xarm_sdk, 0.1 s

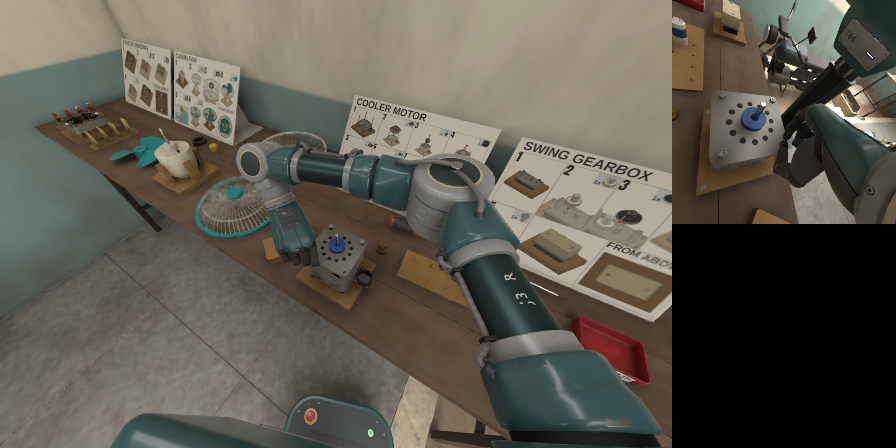R 398 132 113, 4 -11 -99, -82 -58 3, 6, tips 17 32 106, 18 62 108, 7 44 74, -10 40 65, -22 38 59. Base. Camera 130 16 558, 63 13 -76, 20 -98 0
arm.set_servo_cartesian([398.1, 132.0, 112.7, 178.3, -6.5, -54.5])
arm.set_gripper_position(52)
arm.move_thumb(17.1, 32.1, 105.7)
arm.move_index(17.8, 62.3, 108.3)
arm.move_middle(6.6, 43.7, 73.5)
arm.move_ring(-9.8, 39.7, 65.4)
arm.move_little(-21.6, 38.5, 58.7)
base.move(0.0, 0.0, 0.0)

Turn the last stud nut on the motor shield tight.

arm.set_servo_cartesian([398.3, 131.8, 112.6, 178.3, -6.5, -54.6])
arm.set_gripper_position(0)
arm.move_thumb(18.1, 36.1, 106.7)
arm.move_index(18.8, 56.3, 108.3)
arm.move_middle(6.6, 43.8, 73.7)
arm.move_ring(-9.8, 39.7, 65.7)
arm.move_little(-21.3, 38.6, 58.9)
